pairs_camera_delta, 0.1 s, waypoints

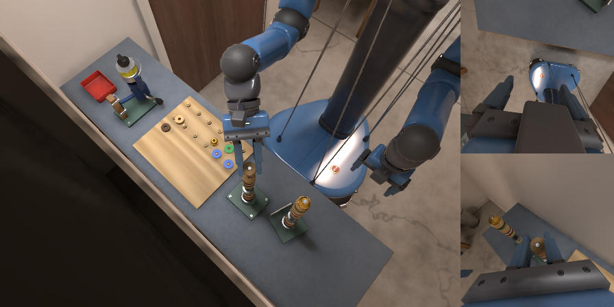R 43 33 646, 11 94 32, -99 11 1, 29. L 384 67 787, 5 39 92, -72 -63 30, 94. Base. Camera 892, -5 -39 -92

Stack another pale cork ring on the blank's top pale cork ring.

R: position x=+2 y=+18 z=+41 grip=-3 | L: position x=+0 y=+0 z=-1 | base forward=+0 left=-1 turn_left=+0.0
